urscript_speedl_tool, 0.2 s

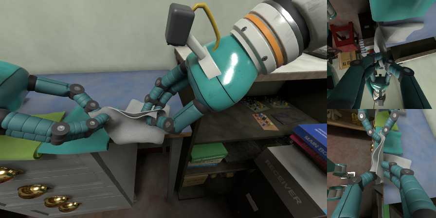R -17 138 150, -69 71 14, -10 -28 96, 0, tips 0 -8 147, 12 7 148, -12 9 148. L -111 135 138, 76 59 26, -10 -29 95, 0, tips 0 6 146, 12 -5 148, -12 -4 147. Base. Head -6 40. Camera 1054, 0 64 77, 100 0 0

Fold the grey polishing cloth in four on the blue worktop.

speedl(in_tool([0.035, 0.004, -0.044, 0.14, -0.02, 0.12]), a=5) # right
rq_move(255) # right
set_thumb([0.000, 0.000, 0.000]) # right
set_index([0.000, 0.000, 0.000]) # right
set_middle([0.000, 0.000, 0.000]) # right
speedl(in_tool([-0.045, 0.005, -0.030, 0.11, 0.02, -0.13]), a=5) # left
rq_move(255) # left
set_thumb([0.000, 0.000, 0.000]) # left
set_index([0.000, 0.000, 0.000]) # left
set_middle([0.000, 0.000, 0.000]) # left
set_base([0.000, 0.000, 0.00])
set_head([0.00, 0.00])
